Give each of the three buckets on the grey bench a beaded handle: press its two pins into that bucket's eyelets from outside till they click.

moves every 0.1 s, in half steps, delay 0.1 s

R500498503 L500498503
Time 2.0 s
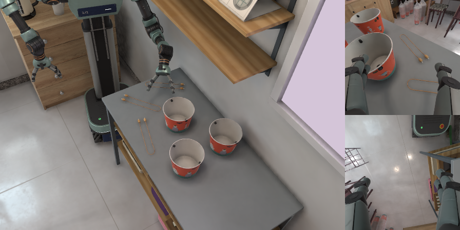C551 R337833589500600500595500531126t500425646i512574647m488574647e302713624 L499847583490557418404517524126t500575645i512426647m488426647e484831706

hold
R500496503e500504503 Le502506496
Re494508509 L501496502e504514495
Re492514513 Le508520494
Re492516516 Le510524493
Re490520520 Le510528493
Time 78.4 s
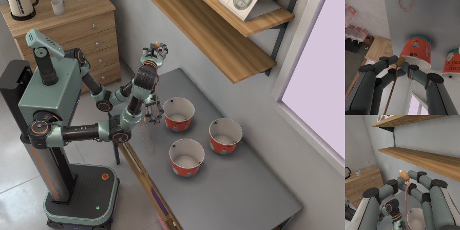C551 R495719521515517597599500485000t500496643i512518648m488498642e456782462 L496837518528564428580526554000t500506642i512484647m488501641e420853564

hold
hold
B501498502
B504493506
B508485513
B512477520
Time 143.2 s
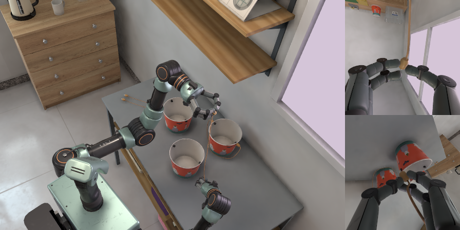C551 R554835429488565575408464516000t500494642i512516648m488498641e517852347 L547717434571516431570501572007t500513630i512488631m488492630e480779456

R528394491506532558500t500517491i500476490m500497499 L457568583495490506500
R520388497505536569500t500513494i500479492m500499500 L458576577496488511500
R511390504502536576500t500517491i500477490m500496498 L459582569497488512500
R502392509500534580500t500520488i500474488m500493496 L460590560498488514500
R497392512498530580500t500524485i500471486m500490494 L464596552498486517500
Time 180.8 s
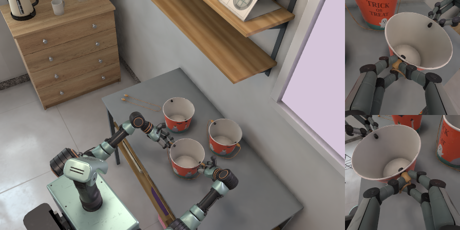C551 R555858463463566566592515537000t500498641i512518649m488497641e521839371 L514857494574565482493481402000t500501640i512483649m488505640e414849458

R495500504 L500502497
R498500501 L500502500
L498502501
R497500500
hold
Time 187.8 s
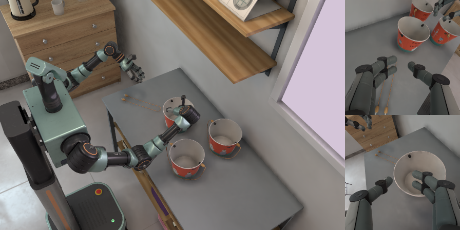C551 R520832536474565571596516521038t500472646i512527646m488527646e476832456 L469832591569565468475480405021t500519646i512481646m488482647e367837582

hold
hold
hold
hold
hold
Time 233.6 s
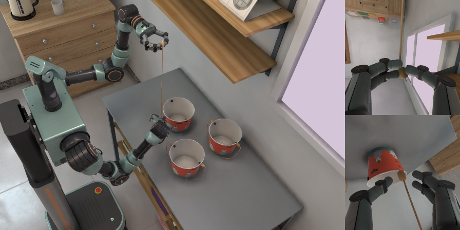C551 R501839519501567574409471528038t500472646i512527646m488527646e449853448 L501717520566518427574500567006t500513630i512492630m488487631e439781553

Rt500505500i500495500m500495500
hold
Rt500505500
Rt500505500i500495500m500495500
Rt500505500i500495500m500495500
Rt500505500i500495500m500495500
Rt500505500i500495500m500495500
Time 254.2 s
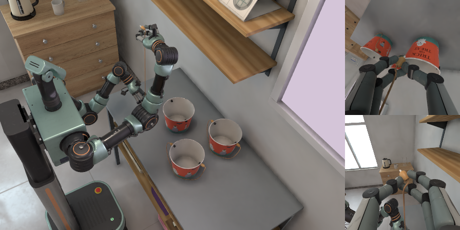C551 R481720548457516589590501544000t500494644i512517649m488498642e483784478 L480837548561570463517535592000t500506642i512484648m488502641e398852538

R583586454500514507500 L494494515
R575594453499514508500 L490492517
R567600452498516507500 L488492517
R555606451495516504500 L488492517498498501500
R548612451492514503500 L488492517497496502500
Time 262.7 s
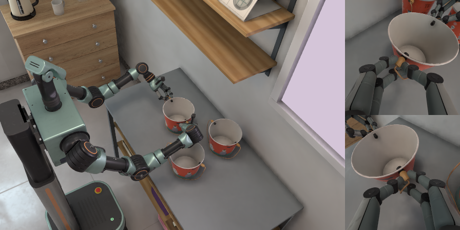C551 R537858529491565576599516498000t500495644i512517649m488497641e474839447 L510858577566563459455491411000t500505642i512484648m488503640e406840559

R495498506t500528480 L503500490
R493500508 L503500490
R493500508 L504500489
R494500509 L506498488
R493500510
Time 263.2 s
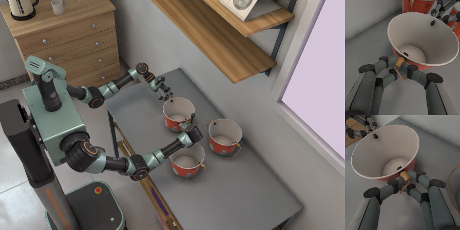C551 R536858530492565576599516497000t500496643i512518649m488496641e473839448 L511859576567563460455491411000t500504641i512483648m488503640e406840559

R491500512 L505500486
R491500512 L506500485
R490500513 L506500485
L506500485
R491500514 L508500484
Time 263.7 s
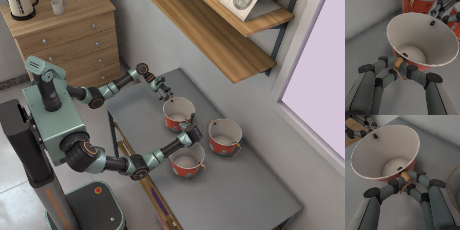C551 R536858530492565576599515497000t500497642i512518649m488496641e473839448 L511858576567563460455491411000t500503641i512482648m488502640e406841558

R489500516 L508500484
L508500484
R488500517 L507500482
L508500481
Lt500479486i500535483
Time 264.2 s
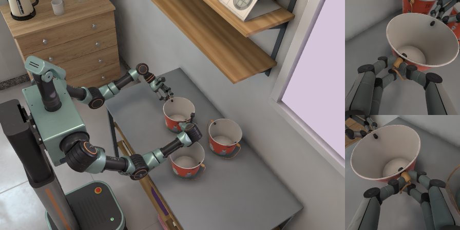C551 R536858530493565575599515497000t500498642i512519649m488497641e473839449 L511858575567563461456491411000t500502640i512481648m488502640e406841558

Rt500525483i500462481
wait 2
R491500512 L504500489
R494500505 L501500494
R497500502 L500500497
R499500498 L498500501
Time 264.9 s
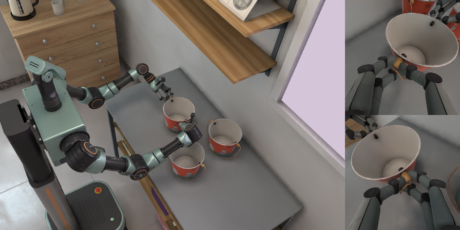C551 R536858530492565576599515497000t500498642i512519649m488497641e473839448 L511858575567563460455491411000t500501640i512481648m488502640e406841558

hold
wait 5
Rt500521486i500466484m500491495 Lt500483489i500531486m500508496
R499500498t500516490i500471487m500495497 L498500501t500488493i500527489m500504499
Rt500511495i500476491m500499500 Lt500493497i500522492m500500501
R500500497t500506498i500480493m500503502 Lt500498500i500517495m500496503
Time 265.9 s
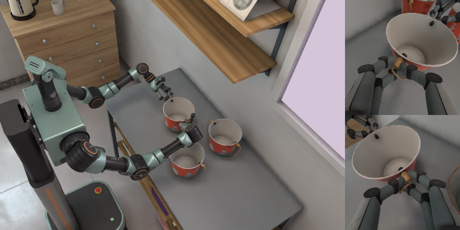C551 R536858530491565576599516498000t500497642i512518649m488497641e473839448 L511858576567563459455491411000t500503641i512482648m488502641e406840559

Rt500504499i500483494m500504503 L497500500t500499500i500515495m500495503
R500500497t500503499i500484495m500505503 Lt500500501i500514496m500495503
Rt500503499i500485495m500505502 L499500498t500500501i500513496m500495503
Rt500502499i500486495m500505502 Lt500501501i500512496m500494503
Rm500506502
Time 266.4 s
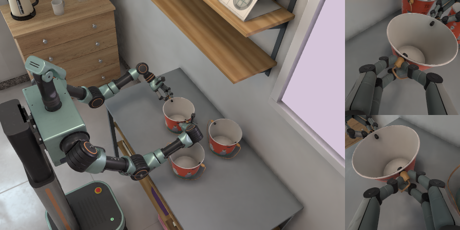C551 R536858530491564576599516498000t500495644i512518650m488499643e474839448 L511858576567562459454491411000t500506643i512482649m488500643e406840559

Rt500501500i500487496m500506503
Lt500501501m500494503
Li500511496
Rt500501500i500488496m500506503
R502502499 L500500503i500510497m500495502
R504502499t500500501i500489496m500506503 L501500504t500501501
R506502501t500497500i500492496m500509503 L502500506t500503500i500507497m500494501
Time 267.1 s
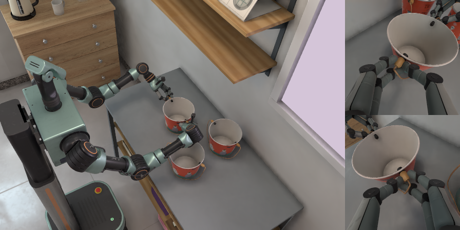C551 R537858530491564576599516498000t500494645i512517650m488500643e474838448 L511858576566562459454490411001t500508645i512483649m488496645e406840559

R507502502t500493501i500497497m500512503 L505502506t500506501i500502498m500490502
R506502501t500491500i500501498m500513502 L502500506t500508500i500499498m500488501
R503500498t500492500i500503499 L498498504t500507500i500497499m500491501
R501496494t500494500i500503499m500506500 L497496502t500506500i500497499
R500494493t500497499 L494496502t500503500
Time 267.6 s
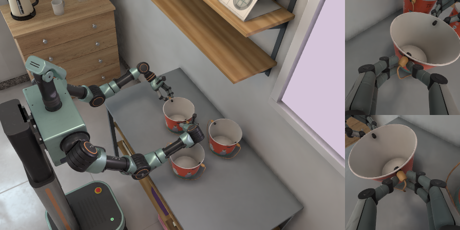C551 R538859530491565576599516498015t500483646i512516647m488515647e475838448 L512859578566563459455490411016t500517645i512484647m488485646e407839560

R500496493t500499500 L494496505t500501500i500499500
R501496492i500501500m500501500 L494498505i500499500m500499500
R503496490m500501500 L492494509
R505492486t500498500i500502500m500503500 L488492511t500502500i500498500m500497500
R503486480i500502500 L484486512i500498500
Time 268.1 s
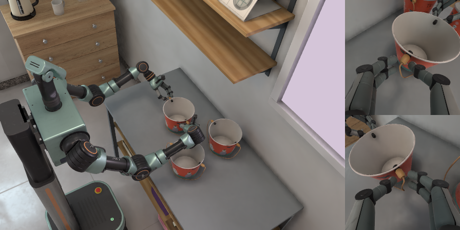C551 R539859528491565576599516498020t500481646i512518647m488518647e475838447 L510859580566563459455490411021t500520645i512482647m488482647e406839561

R502482476 L480482510
R502482479 L480482510
R500478483 L483480508
R498460481 L482462506
R493438478501500502500t500496500i500504500m500504500 L475438504498500501500t500504500i500496500m500496500
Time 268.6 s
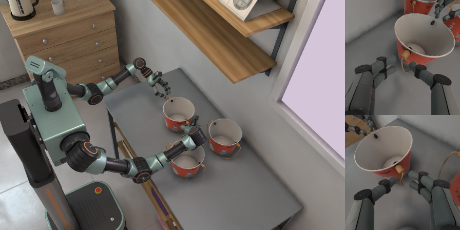C551 R540854523491565576599516498024t500479646i512520647m488520647e477837443 L506855583566563459455491411025t500521645i512480647m488480647e403839564

R475418471500500503500t500488500i500512500m500512500 L462418493t500512500i500487500m500488500
R459406466500498503500t500483500i500517500m500517500 L450406480497500500500t500517500i500483500m500483500
R447410463 L441410469
R442422463500500500500 L442422466500502500500
R454444472i500504500 L452444473
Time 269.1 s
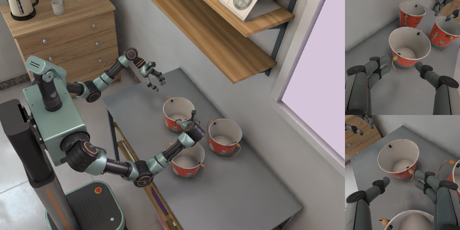C551 R532833515490565576599517498053t500464646i512534647m488535647e479837438 L495833580567562459455489411054t500536646i512465647m488466647e399839568

R470464480500500497500 L470464483502500499500
R486480491 L486482491
L495494496
R497498500
hold
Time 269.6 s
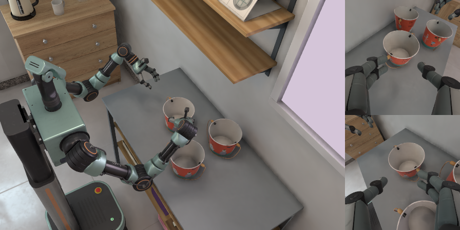C551 R525824511492565576599515498059t500461646i512538647m488538647e479838434 L488825576567563460455491411059t500539645i512463647m488463647e396840570

hold
hold
R499498498
hold
hold
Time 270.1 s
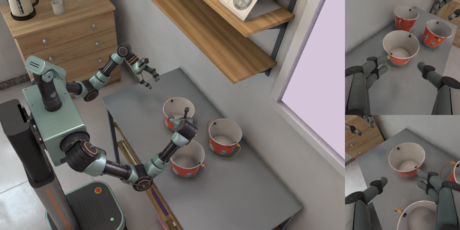C551 R525824511491565576599516498059t500461646i512538647m488538647e479838434 L488825576567562459455491411059t500539645i512463647m488463647e396840570

hold
hold
hold
hold
hold
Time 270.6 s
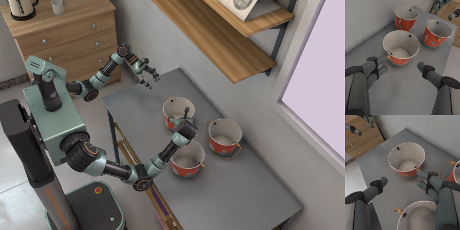C551 R525825511491565576599516498059t500461646i512538647m488538647e479838434 L488825576567562459455491411059t500539645i512463647m488463647e396840570

done
